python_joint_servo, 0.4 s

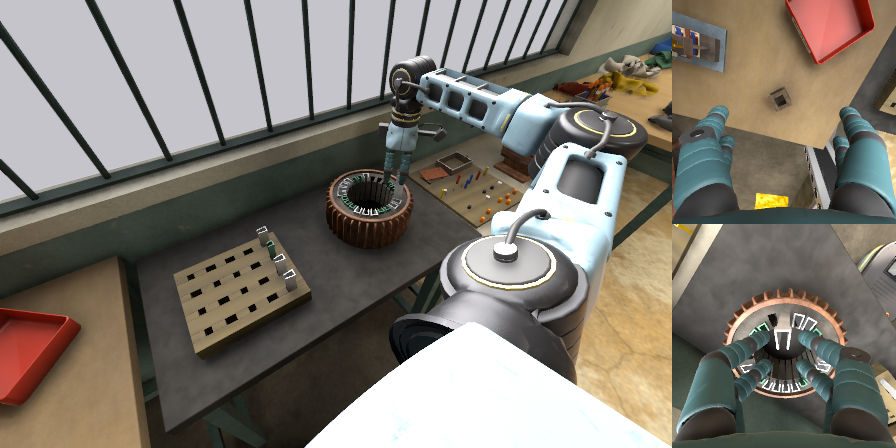R joints 66 96 -65 87 -87 91 52, 369 -586 179, 0 0 -100, -49 87 0, 29, tips 18 -23 131, 19 23 131, -19 22 131, -19 -22 131. L joints 119 52 -108 86 -73 97 -57, 511 294 287, 0 0 -100, 0 -100 0, 112, tips 19 66 131, 19 -66 131, -19 -66 131, -19 66 131. Torso joints 652. Base. Head -49 46. Camera 106 -62 593, 45 -52 -72, -75 -66 0
right.servo_j([1.157, 1.679, -1.140, 1.515, -1.527, 1.592, 0.907])
right.gripper.move(0.029)
right.move_thumb(0.018, -0.023, 0.131)
right.move_index(0.019, 0.023, 0.131)
right.move_middle(-0.019, 0.022, 0.131)
right.move_ring(-0.019, -0.022, 0.131)
left.servo_j([2.075, 0.905, -1.877, 1.506, -1.272, 1.688, -0.999])
left.gripper.move(0.112)
left.move_thumb(0.019, 0.066, 0.131)
left.move_index(0.019, -0.066, 0.131)
left.move_middle(-0.019, -0.066, 0.131)
left.move_ring(-0.019, 0.066, 0.131)
torso.move(0.652)
base.move(0.000, 0.000, 0.000)
head.move(-0.853, 0.808)

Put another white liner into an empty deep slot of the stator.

right.servo_j([1.159, 1.676, -1.136, 1.505, -1.529, 1.598, 0.901])
right.gripper.move(0.018)
right.move_thumb(0.018, -0.017, 0.131)
right.move_index(0.019, 0.018, 0.131)
right.move_middle(-0.019, 0.015, 0.131)
right.move_ring(-0.019, -0.017, 0.131)
head.move(-0.851, 0.807)
